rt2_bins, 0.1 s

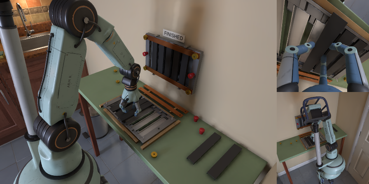R 336 63 41, 0 0 -100, 0 100 0, 41, tips 0 -33 147, 22 15 145, -21 15 145. Base. Camera -67 -503 677, 50 63 -59, 78 -63 -2

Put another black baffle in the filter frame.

0 130 128 128 127 128 128 208 128 128 128 128 128 128 128 128 128 128 128 128
